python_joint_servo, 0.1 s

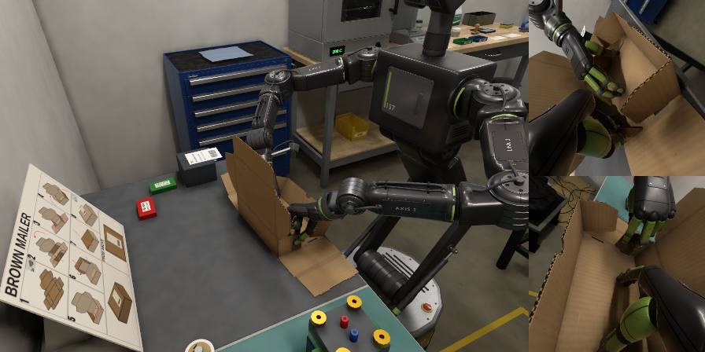R joints 78 29 -95 80 100 -41 -30, 531 -33 13, 3 4 -100, 31 95 5, 96, tips 14 -17 120, 24 106 124, 6 107 125, -10 40 66, -21 39 59. L joints 76 45 -89 94 88 -36 -49, 549 121 44, 43 1 -90, -9 100 -3, 0, tips 15 -40 124, 28 -51 125, 4 -53 124, -10 -43 56, -22 -41 51. Torso joints 422. Base. Camera 912 670 687, -38 -74 -56, -88 47 -3
right.servo_j([1.359, 0.514, -1.659, 1.397, 1.746, -0.709, -0.530])
right.gripper.move(0.096)
right.move_thumb(0.014, -0.017, 0.120)
right.move_index(0.024, 0.106, 0.124)
right.move_middle(0.006, 0.107, 0.125)
right.move_ring(-0.010, 0.040, 0.066)
right.move_little(-0.021, 0.039, 0.059)
left.servo_j([1.318, 0.791, -1.560, 1.638, 1.530, -0.631, -0.851])
left.gripper.move(0.000)
left.move_thumb(0.015, -0.040, 0.124)
left.move_index(0.028, -0.051, 0.125)
left.move_middle(0.004, -0.053, 0.124)
left.move_ring(-0.010, -0.043, 0.056)
left.move_little(-0.022, -0.041, 0.051)
torso.move(0.422)
base.move(0.000, 0.000, 0.000)

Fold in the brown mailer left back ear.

right.servo_j([1.355, 0.497, -1.681, 1.371, 1.734, -0.724, -0.509])
right.gripper.move(0.094)
right.move_thumb(0.019, -0.017, 0.121)
right.move_index(0.023, 0.106, 0.124)
right.move_middle(0.003, 0.101, 0.127)
right.move_ring(-0.010, 0.040, 0.067)
left.servo_j([1.307, 0.779, -1.563, 1.609, 1.549, -0.635, -0.874])
left.move_thumb(0.023, -0.071, 0.108)
left.move_index(0.019, -0.035, 0.117)
left.move_middle(0.005, -0.041, 0.119)
left.move_little(-0.021, -0.041, 0.052)
